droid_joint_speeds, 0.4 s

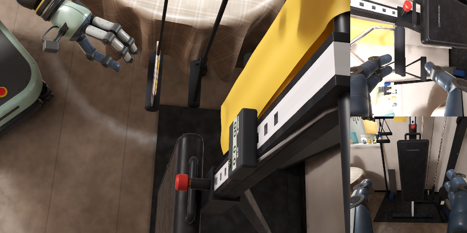R joints 25 97 68 84 -73 7, 656 -199 1091, 68 73 -7, 73 -68 3, 126, tips 0 -75 146, 12 74 147, -12 74 147. L joints -3 122 201 -24 -58 29, 789 217 1293, 88 30 -37, -31 -24 -92, 58, tips 0 38 145, 12 -37 146, -12 -37 146. Torso joints 543. Camera 1106 -33 2117, -18 29 -94, 66 75 10

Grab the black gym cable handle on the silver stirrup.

[0.00, 0.00, 0.000, 0.00, 0.00, 0.00, 0.00, 0.000, 0.000, 0.000, 0.000, 0.000, 0.000, 0.000, 0.000, 0.000, -0.01, 0.00, 0.016, -0.10, 0.05, -0.06, 0.54, 0.000, 0.000, 0.000, 0.000, 0.000, 0.000, 0.000, 0.000, 0.000, 0.000]
